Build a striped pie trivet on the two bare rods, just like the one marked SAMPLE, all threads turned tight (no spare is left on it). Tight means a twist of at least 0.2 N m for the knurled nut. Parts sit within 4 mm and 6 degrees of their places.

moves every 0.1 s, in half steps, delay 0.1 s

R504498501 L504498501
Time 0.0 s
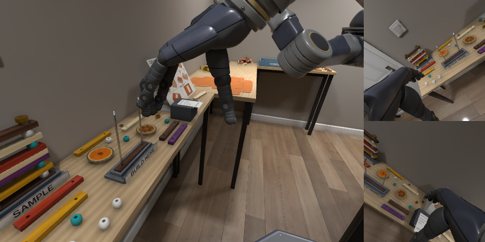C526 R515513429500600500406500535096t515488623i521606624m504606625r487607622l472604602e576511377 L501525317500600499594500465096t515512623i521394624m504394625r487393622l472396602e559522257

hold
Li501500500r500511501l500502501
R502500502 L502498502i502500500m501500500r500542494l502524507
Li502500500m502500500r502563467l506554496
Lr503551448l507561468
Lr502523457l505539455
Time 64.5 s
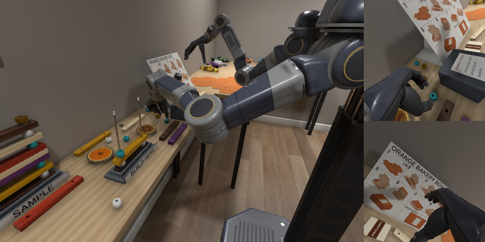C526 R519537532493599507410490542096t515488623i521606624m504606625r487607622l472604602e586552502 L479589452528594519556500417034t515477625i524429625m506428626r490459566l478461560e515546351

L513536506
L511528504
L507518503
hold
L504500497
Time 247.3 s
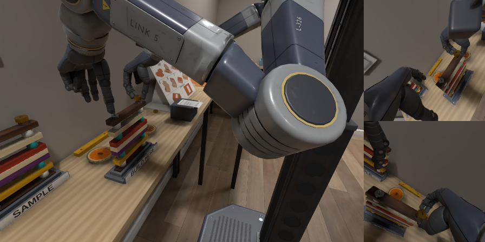C526 R464546395500600500409500541021t515529624i524565625m506564625r490543556l478542551e522511454 L451535352505600503569499428080t515501625i524408626m506406625r490459565l479461560e527520302

Rt500497500i500504500m500504500 Lt500490500i500510500m500512500
Rt500493500i500507500m500507500r500498502l500499502 Lt500490500i500512500m500512500
Rt500493500i500505500m500506500r500499504l500499503 Lt500489500i500512500m500512500
Rr500497504l501498506 Lt500490500i500510500m500510500
Rt500498500i500501500r500499506l501500504 Lt500491500i500505500m500505500
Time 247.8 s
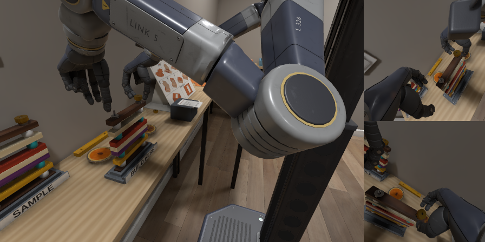C526 R463546395500600500409500541035t515521624i524572625m506572625r490541559l478540554e522511454 L451535352505600503569499428045t515485625i524424626m506424625r490459565l479461560e527520302

Rm501501500r500499503l500500502 Lt500500499
Rr500500502l500500502 Lt500495499i500505499m500505499r500500498l500499498
Rr500500502 Lt500499500i500502500m500501500r500501501l500499500
R506498513 L506500513t500494499i500503499m500502499r500500499l500500499
R512496528r500500502l501500502 L508504529t500499500i500498500m500499500r500500501l500501501
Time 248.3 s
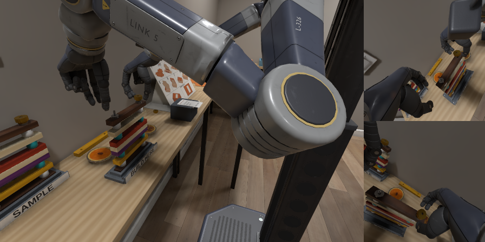C526 R464546396500600500409500541037t515521624i524573625m507573625r490540564l478540558e522511455 L452536353505600503569499428035t515479624i524429625m506428625r490460565l479460559e527520302

R519496556r500500502 L515510556
R527494583 L523514584t500502501l500500501
R533494600498496500500l500499501e530528589 L529516599e481516523
R536496604498494500500e540526593 L534514602e477514524
R536496602498494500500e550526588 L535516600500498500500e476516530
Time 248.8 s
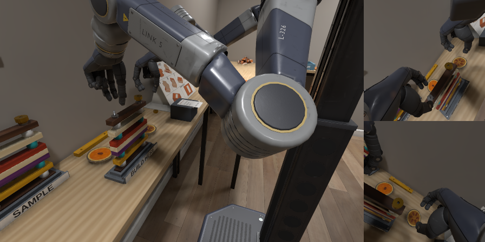C526 R470545418499600499408500539037t515521624i524573625m507573625r490540566l478539560e530518475 L457540374505600503569498428037t515480625i524427625m506428625r490460566l479461560e523524308

R537496600498494500500e559526582 L535520596500496500500e473520536
R537498600498492500500e567526579 L533524596500494502500e472520541
R537498600498492500500e574524574 L531528598500492502500e468518545
R538498602498494500500e581522567 L525532599498492502500
R538500603498494500500e588520559 L521536598498492502500
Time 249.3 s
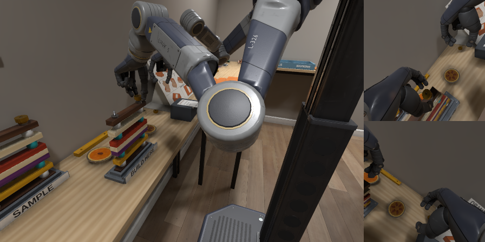C526 R480544445498600496405500532037t515521624i524573625m507573625r490540566l478539560e549525496 L465547401504600502573499432037t515480625i524427625m506428625r490460566l479461560e515529319

R540500601498492500500e595518550 L517538597498492502500
R540498601498492500500e597516542 L512540595500492502500
R539498599498494500500e596512532 L510544596500492502500
R539500599498494500500e595508524 L506544594498492502500
R539500599498494500500e592506516 L502544593498492502500
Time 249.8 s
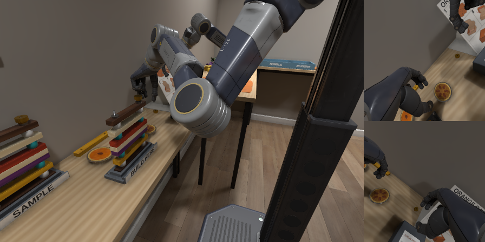C526 R490544472498600494403500526037t515521624i524573625m507573625r490540566l478539560e576529506 L467558427503600501578499438037t515480625i524427625m506428625r490460566l479461560e505531337

R541500599498494500500e587502511 L500544593500492502500
R541500599498492500500e580498508 L498544593500492502500
R539502599498492500500e572494505 L498544591501492504500
R537502596498494500500 L498544591501492504500
R536502588498494500500 L496542592498492502500
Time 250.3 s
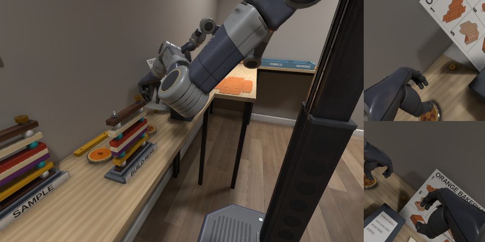C526 R500545499498600491402500519037t515521624i524573625m507573625r490540566l478539560e597529508 L467571453501600500583500444037t515480625i524427625m506428625r490460566l479461560e499530360

R528502567 L494542592498492502500
R519500544500498500500 L494542592500492502500
R509498521 L497540587502494502500
R505498505 L498536579e510466592
L497528561e511470575
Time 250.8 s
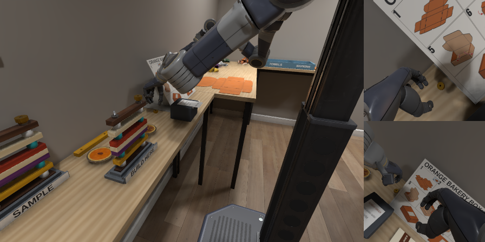C526 R505545510498599490401500517037t515521624i524573625m507573625r490540566l478539560e602528508 L466583478500600499586500448037t515480625i524427625m506428625r490460566l479461560e499522386

L496516539
L497508519
hold
L500498498
hold
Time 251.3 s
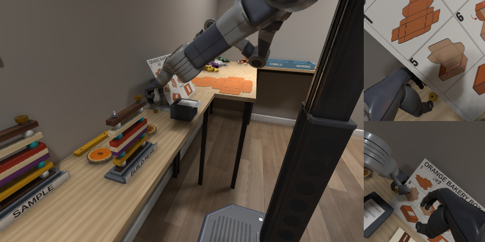C526 R505545510498600490401500517037t515521624i524573625m507573625r490540566l478539560e602528508 L465585484500600500586500449037t515480625i524427625m506428625r490460566l479461560e501520393

hold
hold
L501498496
R501498494 L499498492
hold
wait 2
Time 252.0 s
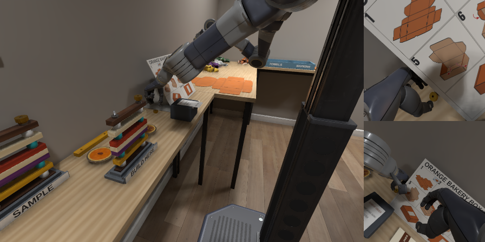C526 R505545510498600490401500517037t515521624i524573625m507573625r490540566l478539560e602528508 L465585484500600500586500449037t515480625i524427625m506428625r490460566l479461560e501520392

hold
L502514498
L499530496
L499538496
L501538496
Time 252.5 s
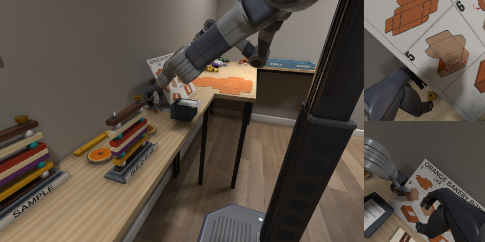C526 R505545510498600490401500517037t515521624i524573625m507573625r490540566l478539560e602528508 L465591484500600500586500449037t515480625i524427625m506428625r490460566l479461560e503521394

L501530496
L502518498
L502508498
hold
hold
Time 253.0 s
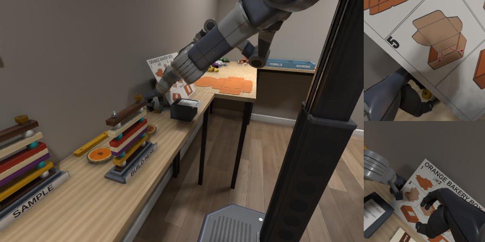C526 R505545510498600490401500517037t515521624i524573625m507573625r490540566l478539560e601528508 L465596484500600500586500449037t515480625i524427625m506428625r490460566l479461560e505522395

hold
Lt500490499i500507500m500508500
Lt500487499i500511500m500511500
Lt500489500i500511500m500510500
Lt500495499i500501499m500501499l500500499
Lt501489497i499502499m500503498r500500498l500500498
Lt502482494i499505498m500506497r500500497l501500497
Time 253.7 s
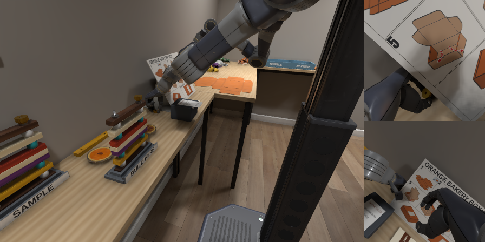C526 R505545510498600490401500517037t515521624i524573625m507573625r490540566l478539560e601528508 L465596484500600500586500449020t515471625i524435625m506435625r490460566l478461559e505522395

L500490490t502483494i499508498m500508497
L499478478t502482494i499511497m500511496r500500497l501499497
L495462456500504500500r500500497
L493448430500506500500l500500498e467518416
L489440415500506500500t502481493m500511496r499500497l500500498
